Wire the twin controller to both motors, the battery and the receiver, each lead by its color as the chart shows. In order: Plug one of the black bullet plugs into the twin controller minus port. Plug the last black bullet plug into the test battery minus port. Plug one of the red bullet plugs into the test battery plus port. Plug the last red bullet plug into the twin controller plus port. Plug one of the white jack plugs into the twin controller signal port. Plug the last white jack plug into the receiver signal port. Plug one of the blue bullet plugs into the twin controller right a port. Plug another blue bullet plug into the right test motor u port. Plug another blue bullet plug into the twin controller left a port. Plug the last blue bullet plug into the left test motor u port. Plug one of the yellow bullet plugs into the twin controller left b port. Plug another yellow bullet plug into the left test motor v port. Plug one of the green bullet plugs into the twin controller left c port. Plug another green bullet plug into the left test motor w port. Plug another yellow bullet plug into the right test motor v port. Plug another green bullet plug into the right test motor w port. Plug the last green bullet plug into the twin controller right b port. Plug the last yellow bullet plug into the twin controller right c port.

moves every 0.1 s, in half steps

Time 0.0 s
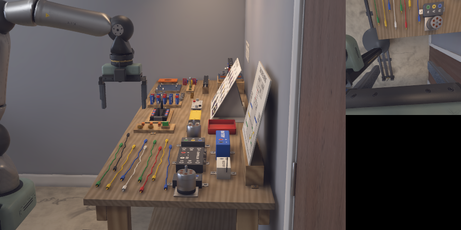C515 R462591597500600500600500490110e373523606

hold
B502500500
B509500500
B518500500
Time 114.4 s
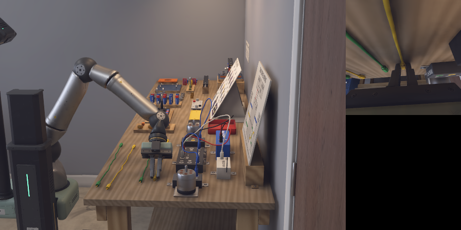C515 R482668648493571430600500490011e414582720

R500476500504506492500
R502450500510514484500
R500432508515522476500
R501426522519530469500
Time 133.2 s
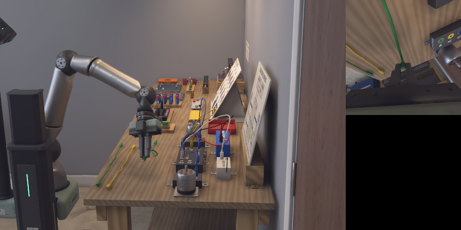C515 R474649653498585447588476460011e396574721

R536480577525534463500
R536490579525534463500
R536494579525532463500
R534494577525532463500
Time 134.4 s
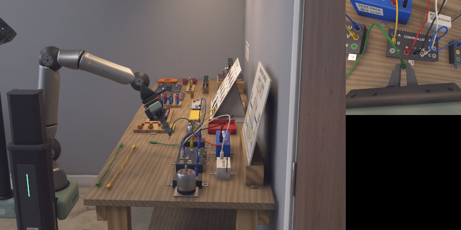C515 R497644705551584481502477403011e380571723

R557514540525532463500
R554526514523530467500
R542534493519524471500
R526536487511516482500
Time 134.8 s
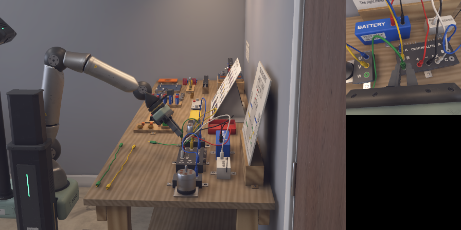C515 R508649709566573482477497403011e386572726

R512530494506508492500
R504518496
hold
hold
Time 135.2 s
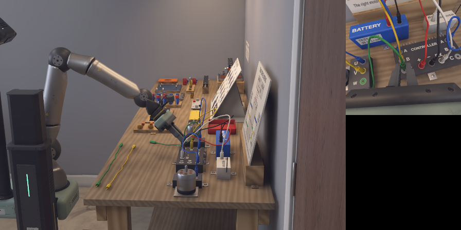C515 R509653708568571481473500404011e388572727

hold
hold
R498508500500500498500
R498514500500500496500
R498514500
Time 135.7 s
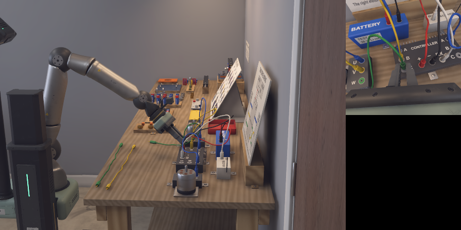C515 R509655708569570481473501404011e388572728

R500512500
R500514500
R500514500
R500516500
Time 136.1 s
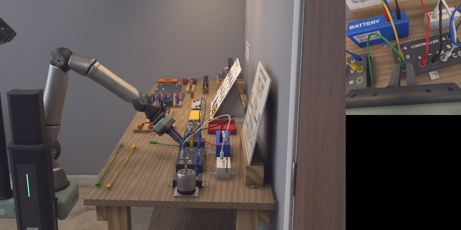C515 R509657708570569481473501404011e390573728

R500522500500500502500
R498522500500500504500
R498526500
R498524500
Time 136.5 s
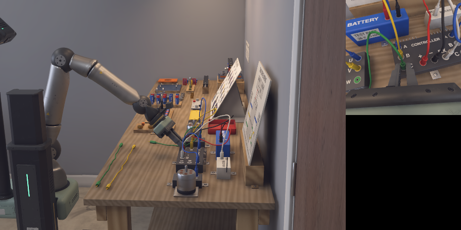C515 R509659708570569481474501404011e391573729

hold
R500508500500500504500
R500498500500500502500
R500496500
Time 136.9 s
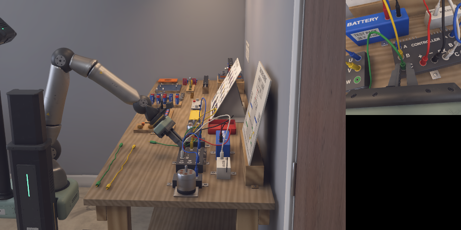C515 R509659708569570481474501404011e391573729

hold
hold
R500496500500500500510
hold
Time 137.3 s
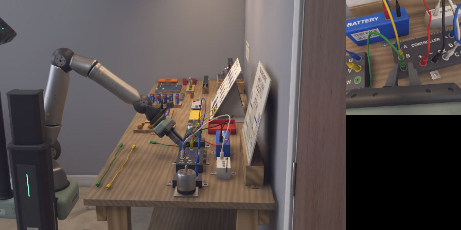C515 R509659708569570481473501404021e391573729

hold
hold
R490492502
R474478509
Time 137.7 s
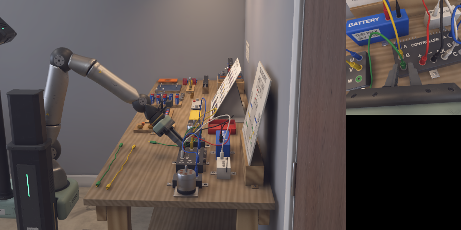C515 R508657708569570481473500404021e389573728

R466468511504504506500
R468472511511508518500
R466474515517510532539
R461474523523510541500
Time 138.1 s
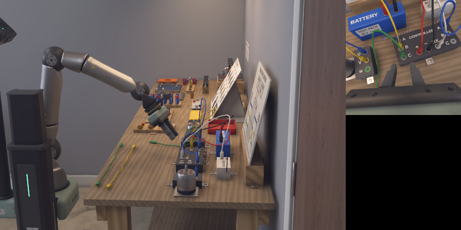C515 R500650712555582485467505406045e383571725

R457474531527512545500
R457476537529512545500
R457478539529514547500
R455482539527514549500
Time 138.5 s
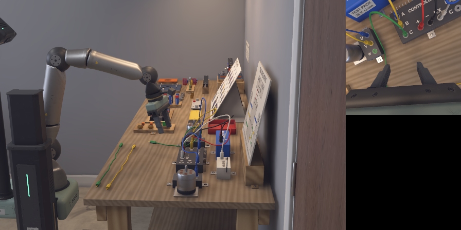C515 R490645720523597500455511411060e387572726

R457484541527514549500
R459484545529514547500
R465488549529514547500
R469490551527514547500e560522506
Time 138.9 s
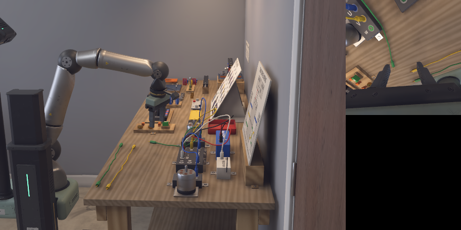C515 R481641730489597521442511419060e397575729

R478494557527514549500e566526504
R486498558529514549500
R496506558527514545500
R497514550525512541500
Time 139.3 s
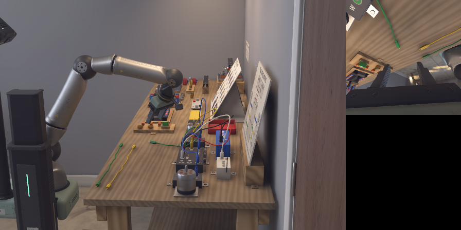C515 R478641742460582542432504427060e411581731

R499522538521510533500
R501530522513506522500
R500524510506504510500
R500512504502502504500
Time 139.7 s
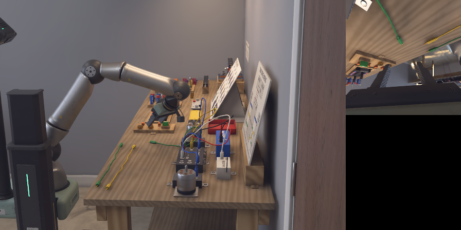C515 R478646747451571550428500430060e420586731

hold
hold
hold
R496518504500492500460
R494540510500482500460
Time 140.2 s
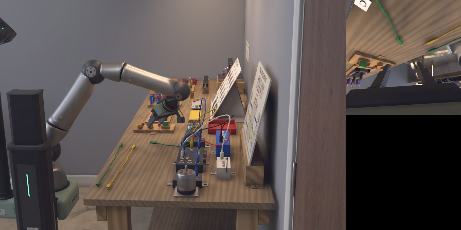C515 R478648747450571549430500429051e420587732

R492558516500476500466
R492566516500472500500
R492562514500474500500
R494554510500480500500
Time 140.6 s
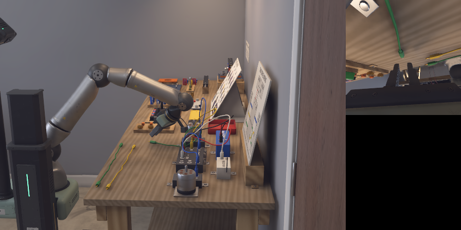C515 R476661751441571539445500416017e426591735

R496542504
R500530502500498500500
R500516500
hold
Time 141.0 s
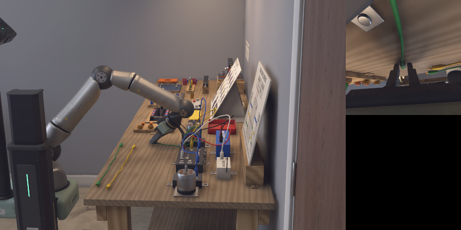C515 R476668751439571536449500414017e428593737

hold
R500500500500500500482
hold
hold
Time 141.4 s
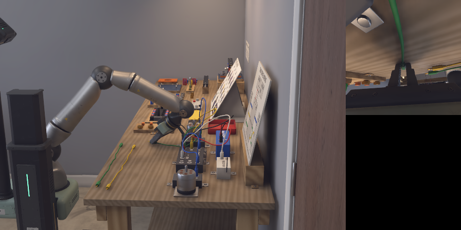C515 R476668751439571536449500414011e428593737

hold
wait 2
R500478500498498490500
R502454500493494478500
R502436498489492466500
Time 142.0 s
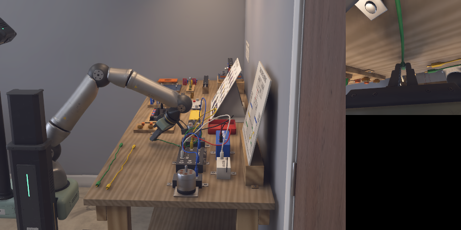C515 R476663751445576533451502413011e423589737

R508428496485490456500
R518428487483488450500
R531436477482488446500
R543454467482488446500
